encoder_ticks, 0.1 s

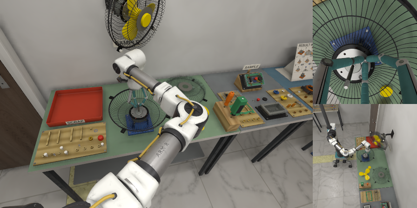R joints 85 47 -82 91 85 -93 85, 646 -298 927, 0 0 -100, 74 -67 0, 5, tips 0 -8 199, 9 5 199, -7 4 199. Torso joints 348. Base. Camera 9 -314 1601, 69 -10 -72, -9 -99 6
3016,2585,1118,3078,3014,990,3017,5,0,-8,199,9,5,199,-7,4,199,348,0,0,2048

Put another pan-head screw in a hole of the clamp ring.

3018,2587,1120,3081,3016,986,3019,0,0,-4,198,4,2,197,-3,2,197,348,0,0,2048
